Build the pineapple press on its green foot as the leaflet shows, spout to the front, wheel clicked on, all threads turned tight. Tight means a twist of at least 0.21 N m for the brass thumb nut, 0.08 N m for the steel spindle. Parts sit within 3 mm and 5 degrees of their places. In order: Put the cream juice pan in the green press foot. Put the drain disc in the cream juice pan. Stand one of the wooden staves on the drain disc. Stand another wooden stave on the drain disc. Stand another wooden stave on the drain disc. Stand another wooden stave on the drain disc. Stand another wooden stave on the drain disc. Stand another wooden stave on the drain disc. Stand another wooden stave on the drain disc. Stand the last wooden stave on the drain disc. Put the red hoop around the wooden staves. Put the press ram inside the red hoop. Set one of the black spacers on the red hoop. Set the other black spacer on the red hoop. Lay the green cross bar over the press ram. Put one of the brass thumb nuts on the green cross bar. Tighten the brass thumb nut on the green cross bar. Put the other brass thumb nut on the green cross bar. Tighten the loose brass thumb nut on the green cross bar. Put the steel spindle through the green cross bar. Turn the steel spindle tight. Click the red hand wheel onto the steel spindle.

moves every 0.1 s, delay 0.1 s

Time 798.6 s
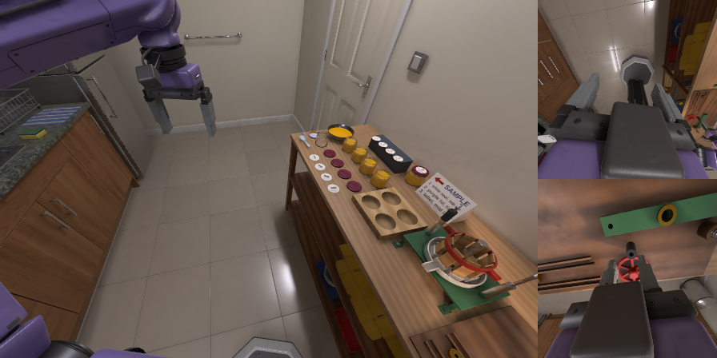C545 R648655194500600501522501402038e626551258 L455557351500600500599500489094e407520285

R501506498
hold
hold
hold
R501506499
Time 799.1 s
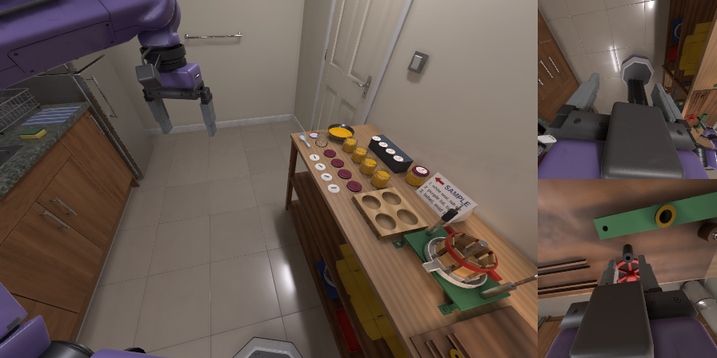C545 R649657193500600500522500402038e627552257 L455557351500600500599500489094e407520285

R501512499500501501500
R501520499
R501523499
R500522499
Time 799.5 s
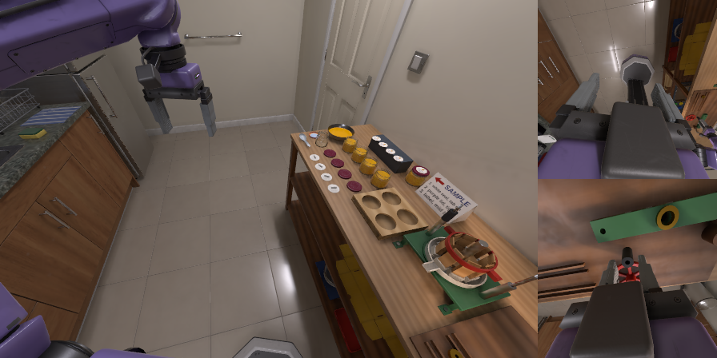C545 R649661193500600500521500402038e628554255 L455557351500600500599500489094e407520285

R500517500
R500509500
hold
hold
